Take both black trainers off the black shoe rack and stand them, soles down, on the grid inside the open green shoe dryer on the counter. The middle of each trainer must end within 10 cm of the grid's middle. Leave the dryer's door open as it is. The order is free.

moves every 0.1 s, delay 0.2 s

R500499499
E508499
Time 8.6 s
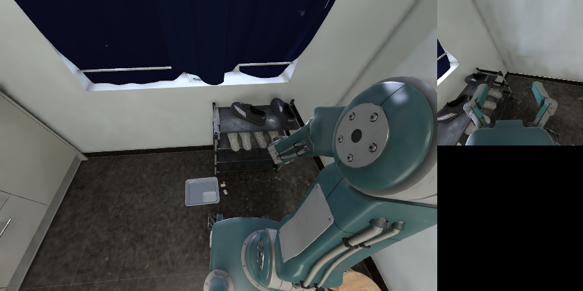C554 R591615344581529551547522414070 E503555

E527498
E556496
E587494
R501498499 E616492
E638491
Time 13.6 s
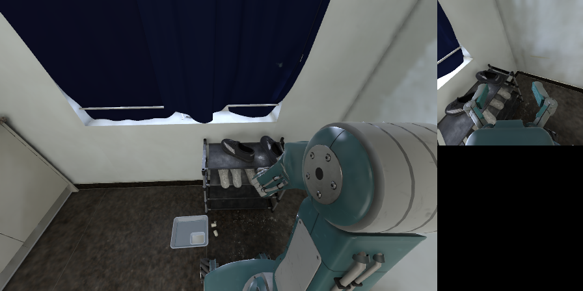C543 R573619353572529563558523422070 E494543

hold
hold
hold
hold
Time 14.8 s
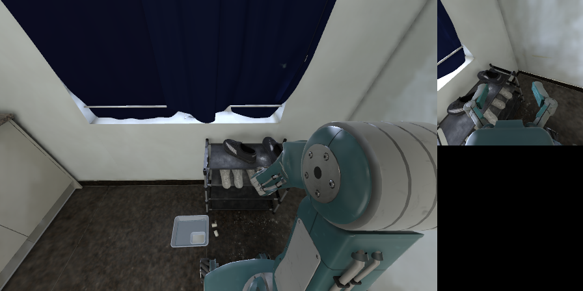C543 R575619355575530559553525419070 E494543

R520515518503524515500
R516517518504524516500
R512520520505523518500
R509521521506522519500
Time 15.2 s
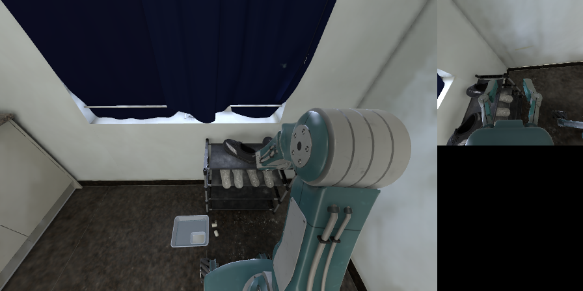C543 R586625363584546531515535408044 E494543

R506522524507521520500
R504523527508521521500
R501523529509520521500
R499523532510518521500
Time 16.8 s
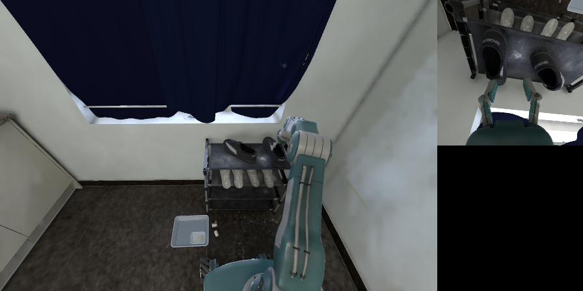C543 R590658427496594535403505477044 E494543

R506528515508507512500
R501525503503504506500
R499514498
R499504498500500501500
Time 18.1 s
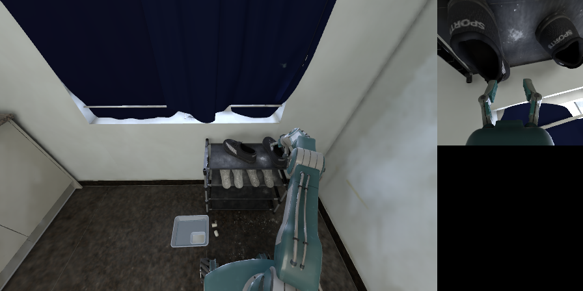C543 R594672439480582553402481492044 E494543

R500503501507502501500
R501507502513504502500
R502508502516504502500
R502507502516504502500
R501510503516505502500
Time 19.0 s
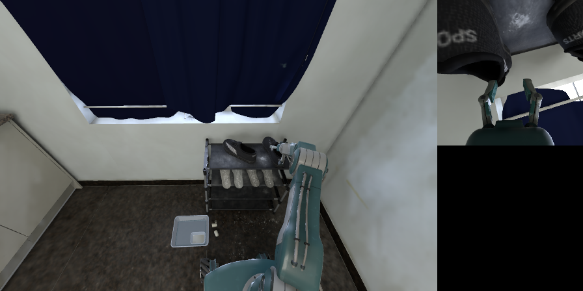C543 R595679441483560578402479494044 E494543

R499515505
R499510503
R499507502
R499503501
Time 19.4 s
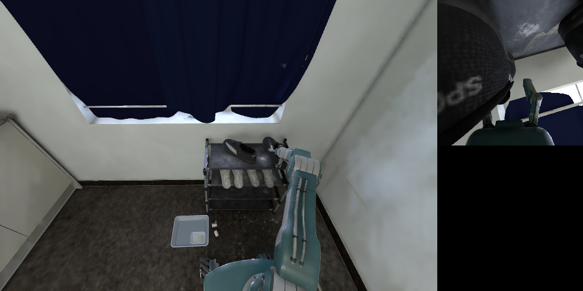C543 R595688444483557580402479495044 E494543

hold
hold
R499498499500500500460
R499498499500500500460
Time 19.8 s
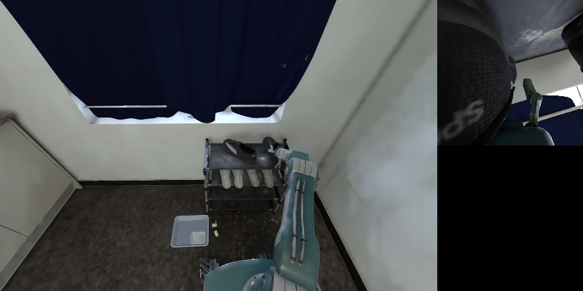C543 R595691445483557580402479495044 E494543

R500498499500500500460
R500498499500500500464
hold
R499498499
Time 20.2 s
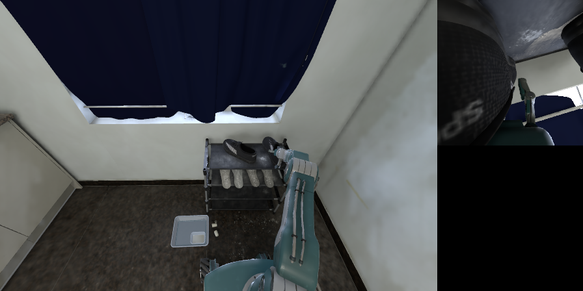C543 R595691445483558580402479495020 E494543

hold
hold
R499485498
R498471495500500500500
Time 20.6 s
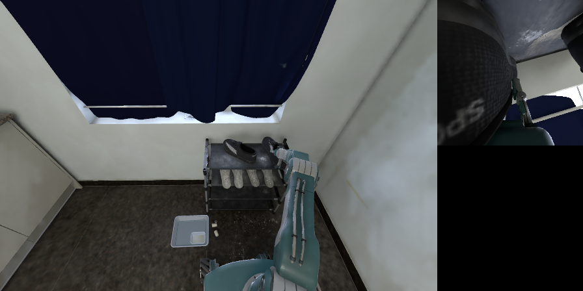C543 R595691445483558580402479495007 E494543

R497458492
R495453490
R493449488500499500500
R490448485500498500500
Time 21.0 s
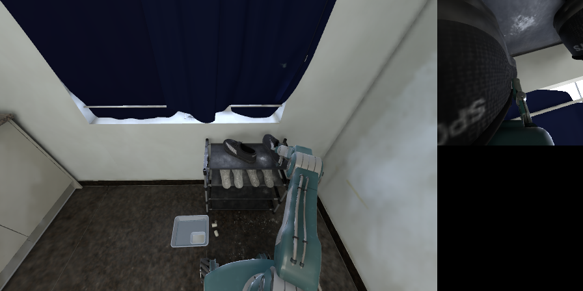C543 R594681443483558580402478495006 E494543

R487449481501497500500
R485451478501497499500
R483453474501497499500
R481455472
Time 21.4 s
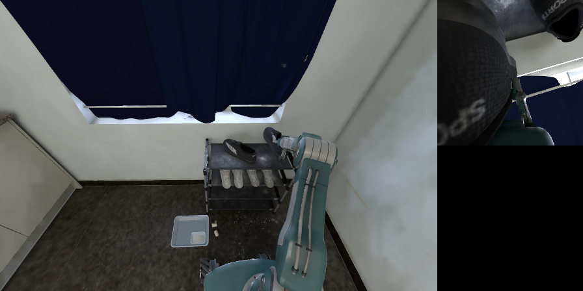C543 R591662438482558579403478493006 E494543

R480458469500498500500
R479460467500497500500
R478462465
R477465464501498500500
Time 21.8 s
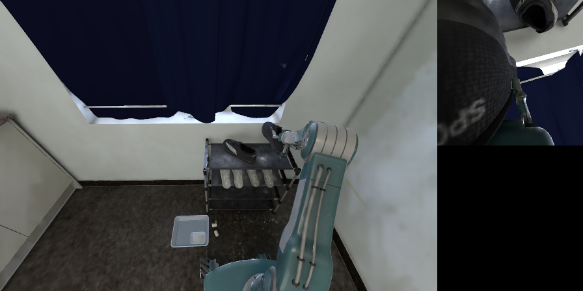C543 R582642425479558579403479490006 E494543

R476467463501498500500
R476468462500498500500
R475469461500498500500
R475470461
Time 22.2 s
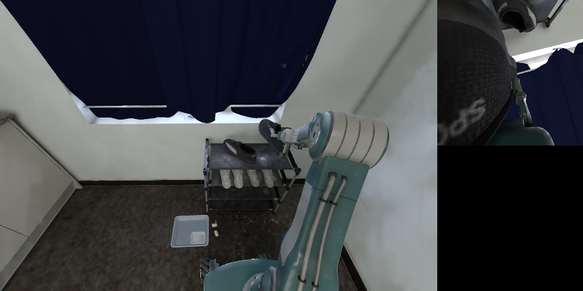C543 R573627409477558578403479487006 E494543

R475471461501498500500
R475473460
R475475461500499500500
R477476464500499500500
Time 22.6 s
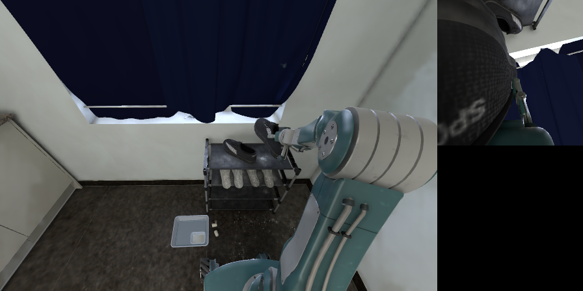C543 R562615393475558578403479485006 E494543

R480479469
R485484475500499500500
R491490485
hold
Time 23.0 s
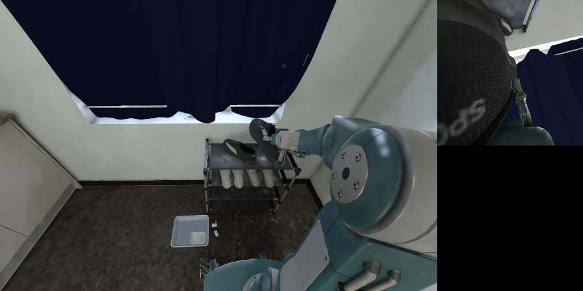C543 R552605378474558577404479484006 E494543

hold
R501498499501500500500
hold
hold
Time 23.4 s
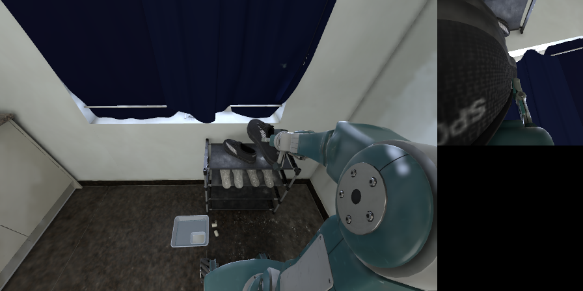C543 R550604374474558577404479483006 E494543

hold
hold
R501498500
R502498500
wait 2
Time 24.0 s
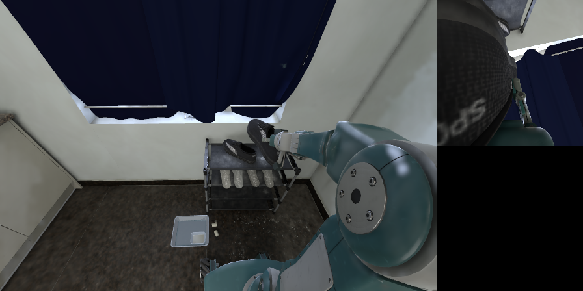C543 R550604374474558577404479483006 E494543

hold
B500502501
B499509506
B498520513
B497533519
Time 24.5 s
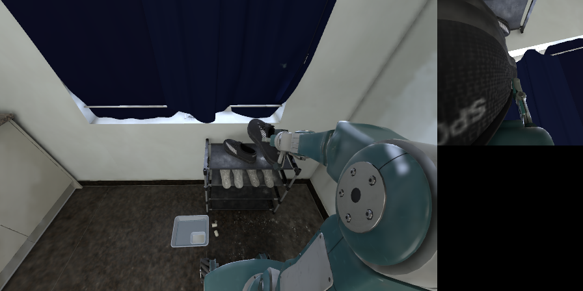C543 R550604374474558577404479483006 E494543

B496543524
B495551529
B493556534
B493561537
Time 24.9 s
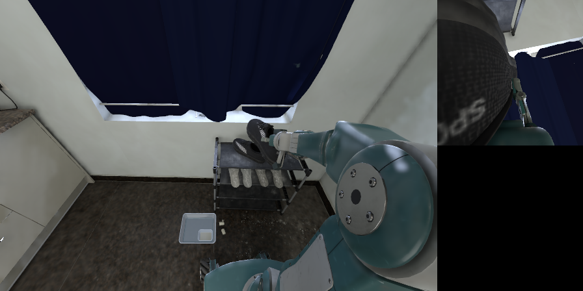C543 R549604374474558577404479483006 E494543

B492564539
B492565540
B492564539
B493562538
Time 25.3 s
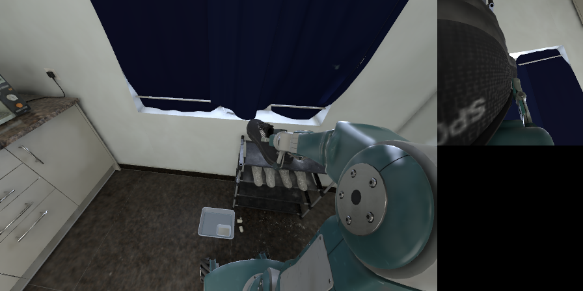C543 R549604374474558577404479483006 E494543

B493558536
B494553532
B495546527
B496537522
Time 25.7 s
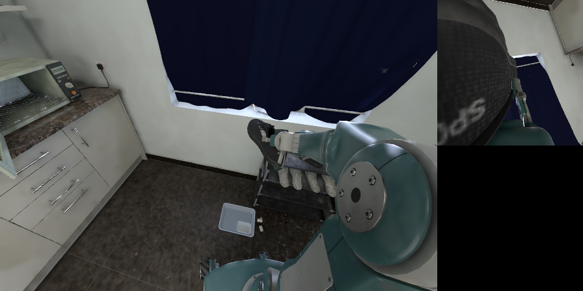C543 R550603374474558577404479483006 E494543

B497526517
B498516510
B500507505
B504509507
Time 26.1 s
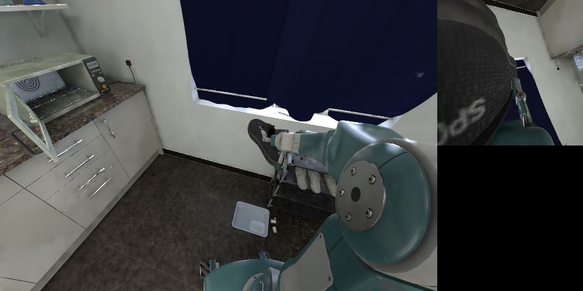C543 R551603374474558577404479483006 E494543

B509520516
B515535525
B519548533
B521555539
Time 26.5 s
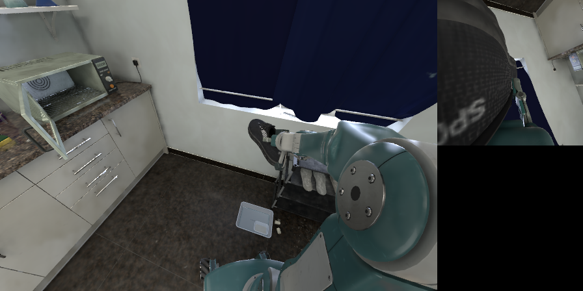C543 R551604374474558577404479483006 E494543

B521556541
B519551539
B517543534
B513532526
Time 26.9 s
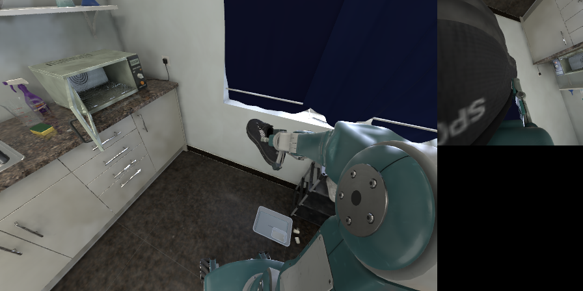C543 R549604374474558577404479483006 E494543

B508519516
B504507508
B508504507
B520510515
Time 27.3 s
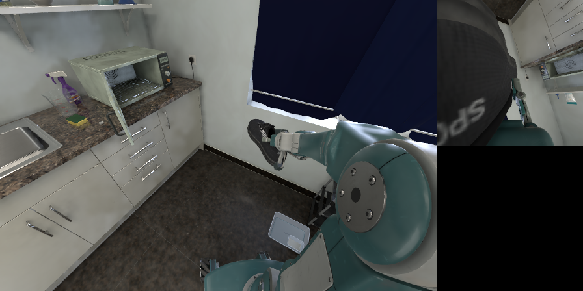C543 R551603374474558577404479483006 E494543

B534520524
B543529531
B547533535
B547532536
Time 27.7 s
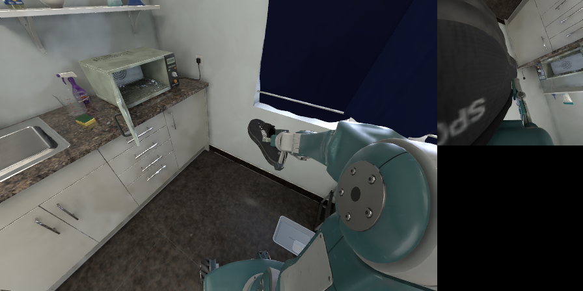C543 R550604374474558577404478483006 E494543

B543527533
B535520527
B523513518
B510505509
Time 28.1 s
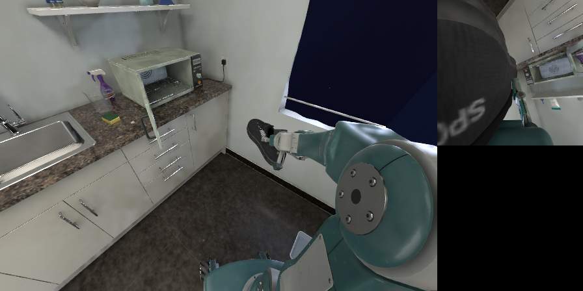C543 R550604374474558577404479483006 E494543

B506500505
B515499509
B531501517
B544504525
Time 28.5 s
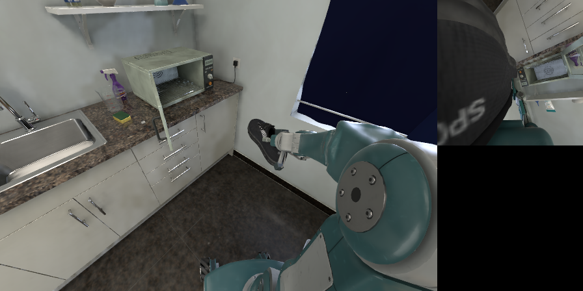C543 R551603374474558577404479483006 E494543

B553506530
B559506534
B562506536
B562505536
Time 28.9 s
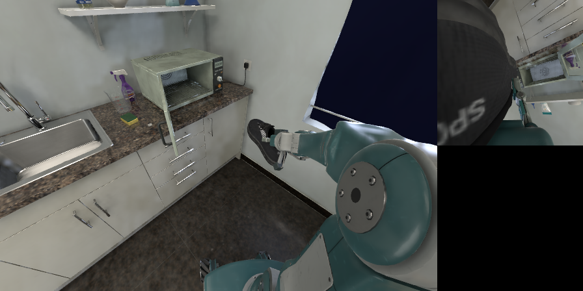C543 R550604374474558577404479483006 E494543

B558504534
B551503531
B542503526
B531502519
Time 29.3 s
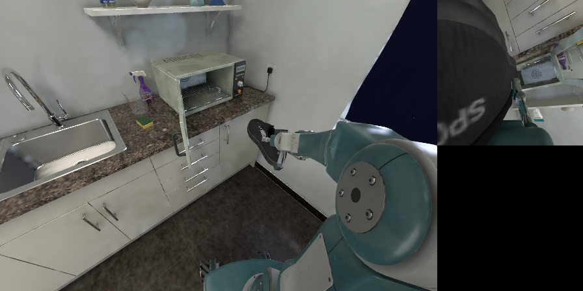C543 R550604374474558577404479483006 E494543

B519501511
B508500505
B509496507
B521489515
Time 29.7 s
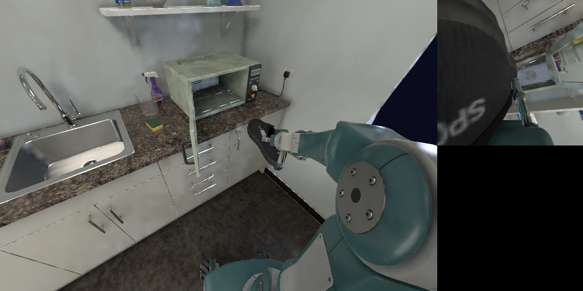C543 R550604374474558577404479483006 E494543

B536483523
B547478530
B553476534
B553477536
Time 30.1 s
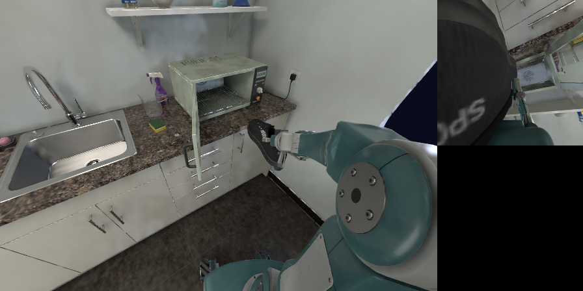C543 R551603374474558577404479483006 E494543

B549479533
B542482528
B531487521
R499497498 B517493513
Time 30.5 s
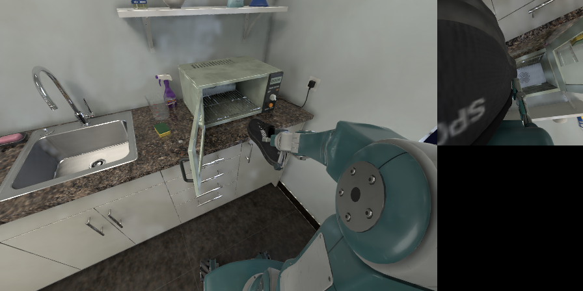C543 R550604374474558577404479483006 E494543

B505495506
B503488508
B507473516
B514458524
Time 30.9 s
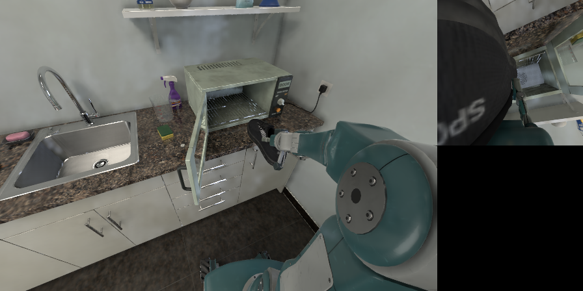C543 R550604374474558577404479483006 E494543

B517448530
B519445532
B517449531
B515459526
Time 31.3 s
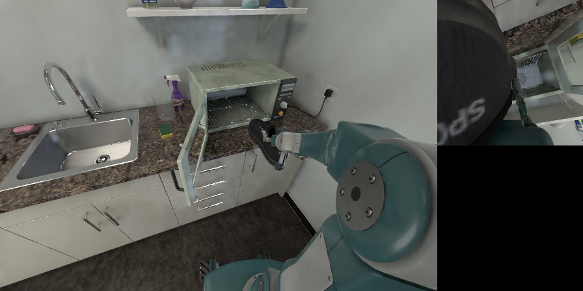C543 R552603374474558577404479483006 E494543

B510472519
B506487510
hold
hold
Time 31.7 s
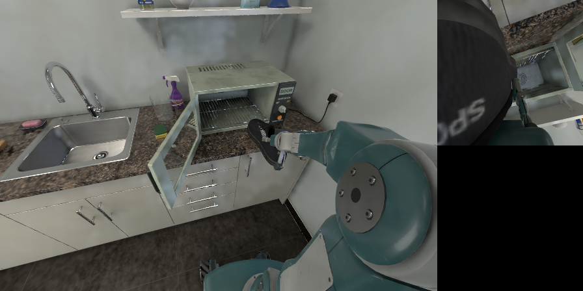C543 R550604374473558577404478483006 E494543

hold
hold
hold
R498499514 B500500500
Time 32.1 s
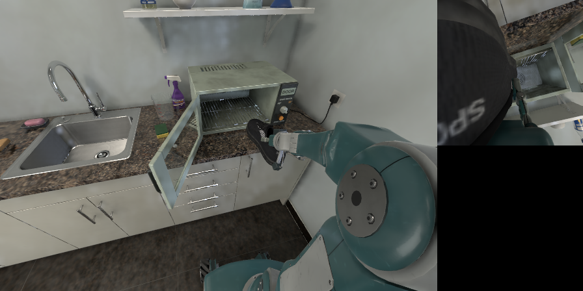C543 R549603374474558577404479483006 E494543

R493500530
R491500539501500499500
R491500542
R490500546
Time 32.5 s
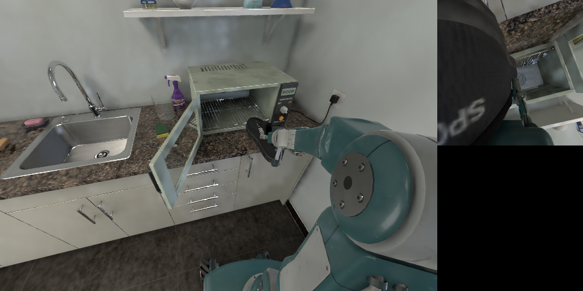C543 R549604381474558577404479483006 E494543

R489500548
R488500550
R488500550
R488500550
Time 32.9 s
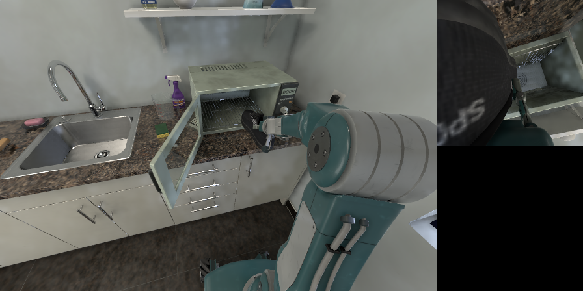C543 R544605401474558577404480483006 E494543

R487500550
R488501550
R488501550
R489501548
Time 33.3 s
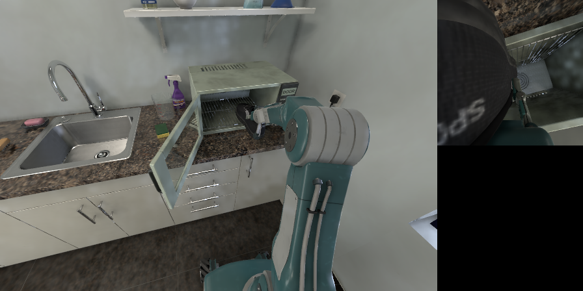C543 R539607423474558577404480483006 E494543

R489501544501500499500
R491500537
R493500530
R494500524
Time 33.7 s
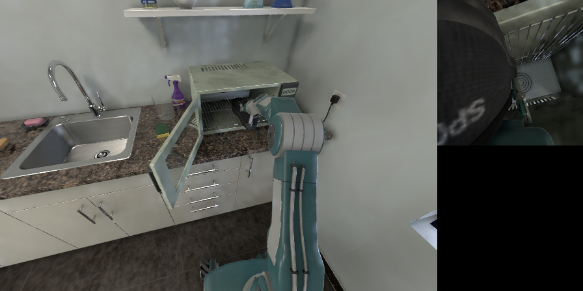C543 R534608444474558577404480483006 E494543

R495502519
R497503515
R498503512
R498502509
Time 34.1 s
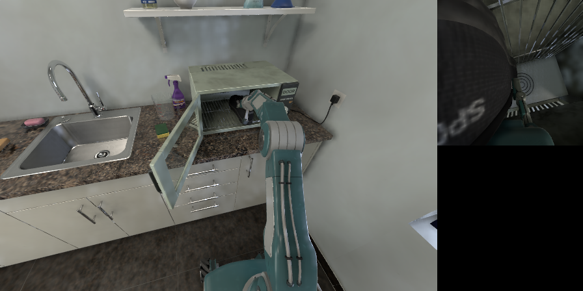C543 R531610455474558577403480483006 E494543

R497506508
hold
hold
hold
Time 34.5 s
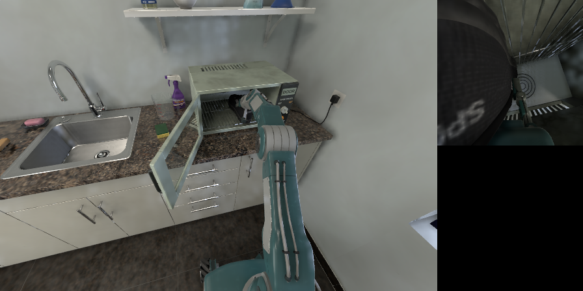C543 R530611460474558577404480483006 E494543

R500498499
hold
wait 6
R501498499500500500528
hold
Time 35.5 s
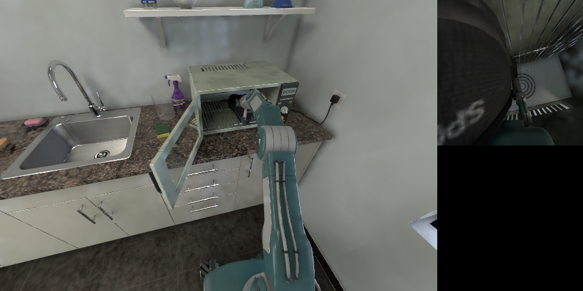C543 R530611460474558578403480483006 E494543

R500498499
hold
R501497497
R503494490
